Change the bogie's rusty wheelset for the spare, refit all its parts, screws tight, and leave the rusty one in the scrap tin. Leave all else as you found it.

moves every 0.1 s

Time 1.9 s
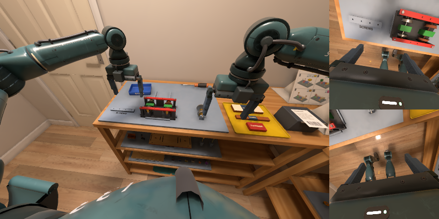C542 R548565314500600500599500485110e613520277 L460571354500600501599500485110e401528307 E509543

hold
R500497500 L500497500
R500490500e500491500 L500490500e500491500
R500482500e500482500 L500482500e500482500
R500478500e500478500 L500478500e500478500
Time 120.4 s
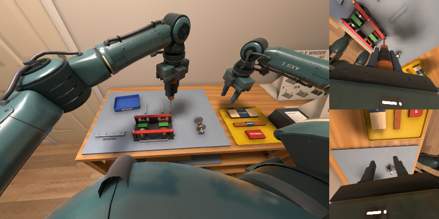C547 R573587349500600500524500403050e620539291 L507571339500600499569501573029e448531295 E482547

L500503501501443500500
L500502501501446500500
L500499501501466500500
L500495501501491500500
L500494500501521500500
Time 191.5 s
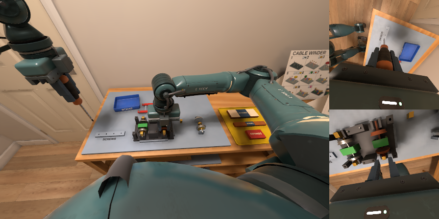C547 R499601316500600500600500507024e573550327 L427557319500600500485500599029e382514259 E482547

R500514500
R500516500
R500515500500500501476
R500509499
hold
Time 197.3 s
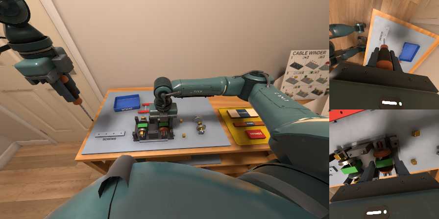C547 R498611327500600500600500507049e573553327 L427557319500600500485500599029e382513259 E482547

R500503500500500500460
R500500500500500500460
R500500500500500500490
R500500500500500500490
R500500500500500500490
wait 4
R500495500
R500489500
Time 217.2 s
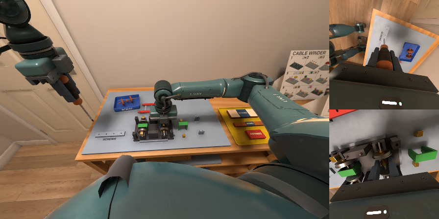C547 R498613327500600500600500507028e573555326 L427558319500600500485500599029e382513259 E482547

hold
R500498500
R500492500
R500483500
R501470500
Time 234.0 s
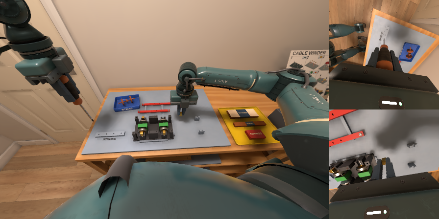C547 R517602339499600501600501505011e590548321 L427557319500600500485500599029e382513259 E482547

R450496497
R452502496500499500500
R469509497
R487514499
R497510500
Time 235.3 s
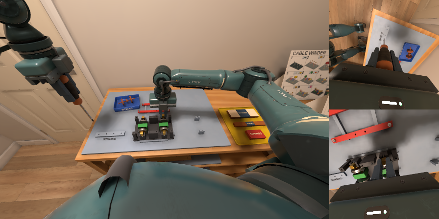C547 R498606338500600500600500506011e572551327 L427557319500600500485500599029e382513259 E482547

R499504500
R500505500
R500506500
R500506500
R500504500
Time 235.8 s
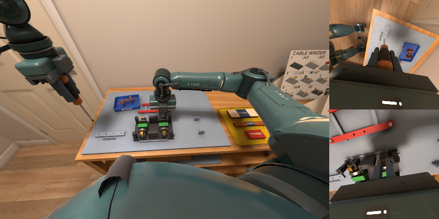C547 R497608338500600500600500507011e572552327 L427557319500600500485500599029e382513259 E482547

hold
hold
R500502500500500500510
hold
hold
hold
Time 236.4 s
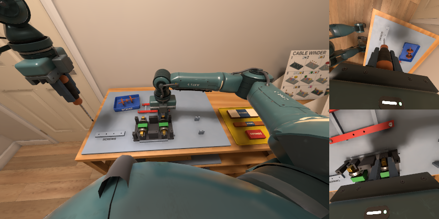C547 R497609338500600500600500507021e572552327 L427557319500600500485500599029e382513259 E482547

R500495499
R500487500
R498482503500506500504
R495481507500516500500
R492485511500526500500
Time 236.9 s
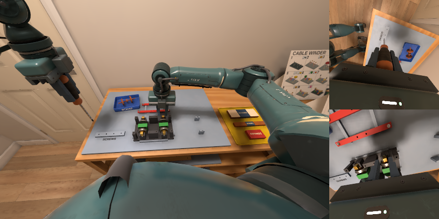C547 R496602339500600500600500496025e571549328 L427557319500600500485500599029e382513259 E482547

R489493515500534500500
R488499517500539500500
R488500517500541500500
R487500517500541500500
R487500517501541500500
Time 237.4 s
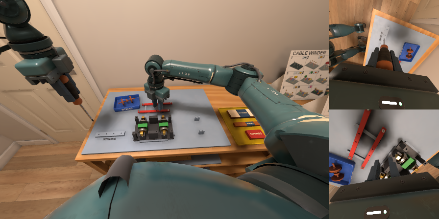C547 R490600348500600500572500431025e562549330 L427557319500600500485500599029e382513259 E482547

R488501517501541500500
R489503516501541500500
R490509514500536500500
R492519512500526500500
R495524508501515500500
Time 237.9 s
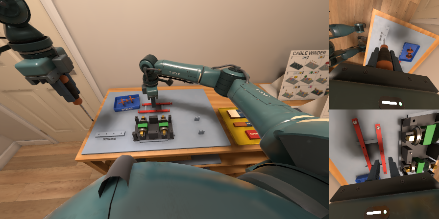C547 R484605356500600499513499401025e554552330 L427557319500600500485500599029e382513259 E482547

R498522503501506500500
R499514500
R500506500
hold
hold
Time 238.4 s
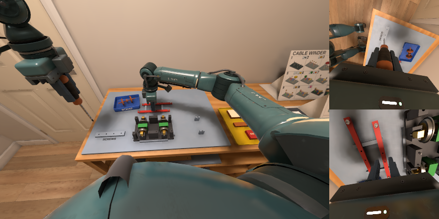C547 R484611357500600500507500400025e553555329 L427557319500600500485500599029e382513259 E482547

hold
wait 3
R500507500
R500513500
R500516500
R500514500500500500475
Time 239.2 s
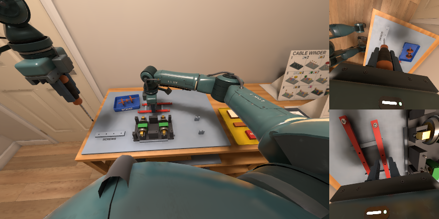C547 R484616357500600500507500400025e553557329 L427557319500600500485500599029e382513259 E482547

R500509500
hold
hold
hold
hold
R500494500
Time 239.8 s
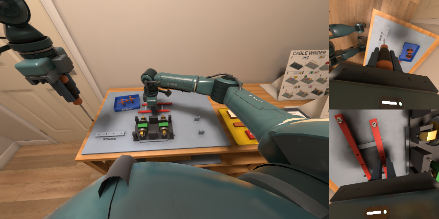C547 R484618357501600500507500400013e552558328 L427557319500600500485500599029e382513259 E482547

R500484500
R500469500
R500459498
R501463485
R502474471
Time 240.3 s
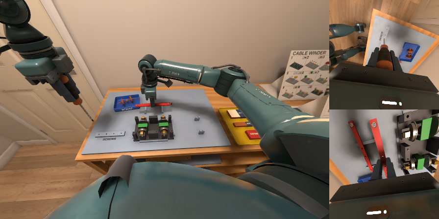C547 R484601353500600500507500400013e554551330 L427557319500600500485500599029e382513259 E482547

R503487459
R503496452
R503500449
R503501449
R503501451
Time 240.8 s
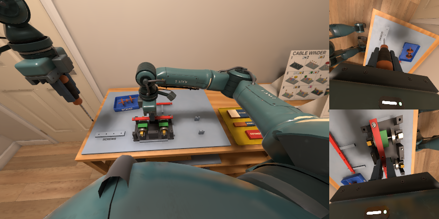C547 R486599326500600500507500400013e560552329 L427557319500600500485500599029e382513259 E482547

R502502455
R501506469
R501509484
R500507494
R500503499500500501500
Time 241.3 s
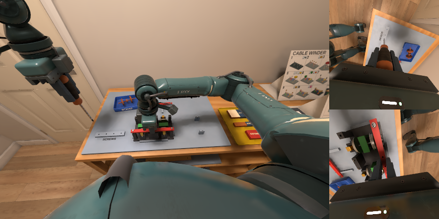C547 R486602315500600500507500400013e559555329 L427557319500600500485500599029e382513259 E482547

hold
hold
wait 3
R500501500500501499500
R499502501500501498500
R499503501
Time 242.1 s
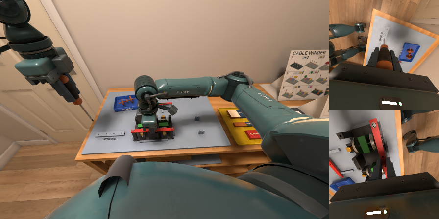C547 R486602315501600500506500400013e559555329 L427557319500600500485500599029e382513259 E482547

R500504500
R500504500
R500504500
R500504500
R500505500
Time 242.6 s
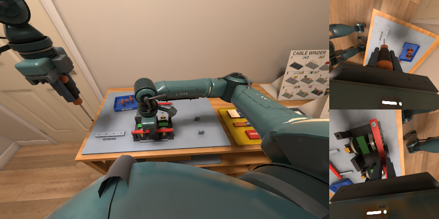C547 R486605315501600500507500400013e559556328 L427557319500600500485500599029e382513259 E482547

R500503500
hold
R500501500
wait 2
R500501500500500499510
hold
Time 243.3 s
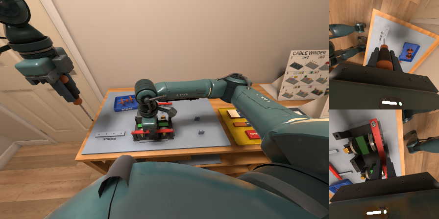C547 R486605315502600500507500400018e559557328 L427557319500600500485500599029e382513259 E482547

hold
hold
R500496500
R500489500
R500484508
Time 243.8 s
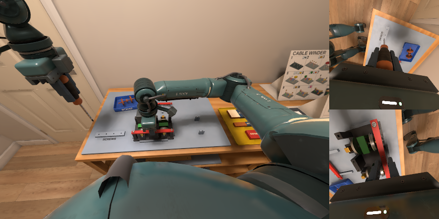C547 R486603315502600500507500400023e559556329 L427557319500600500485500599029e382513259 E482547

R500484522500500501503
R501489536
R502496545
R501500549
R501502550
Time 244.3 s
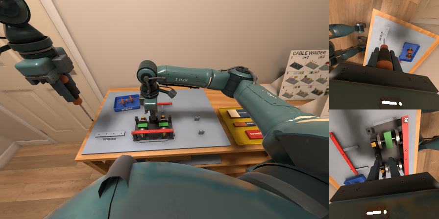C547 R487599335501600500506500400026e560552329 L427557319500600500485500599029e382513259 E482547

R501502550
R502502550
R501502550501500501500
R501503550
R501509544
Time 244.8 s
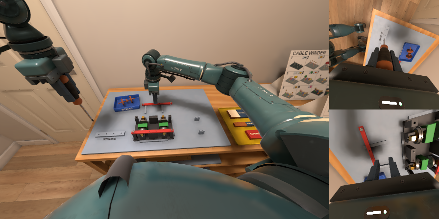C547 R487600363501600500506500400026e554549330 L427557319500600500485500599029e382513259 E482547

R501521534
R500527521500499500500
R500524508
R499515501
R500506500
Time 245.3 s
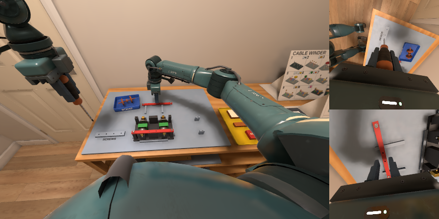C547 R487611373501600500507500400026e548552329 L427557319500600500485500599029e382513259 E482547

hold
hold
hold
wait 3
R500507500
R500514500
